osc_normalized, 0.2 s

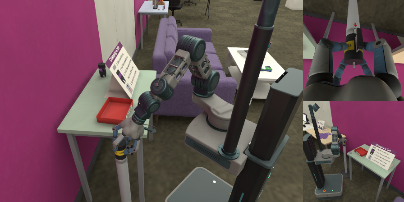R 318 447 109, 30 42 -86, -20 91 37, 52, tips 0 -34 155, 35 0 156, 0 36 156, -36 0 156. Base. Camera -269 854 833, 57 -59 -56, -72 -69 0

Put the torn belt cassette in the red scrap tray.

[-0.001, 0.000, 0.162, 0.000, 0.000, 0.000, 0.54, 0.000, 0.000, 0.000, 0.000, 0.000, 0.000, 0.000, 0.000, 0.000, 0.000, 0.000, 0.000, 0.000, 0.000, 0.000]
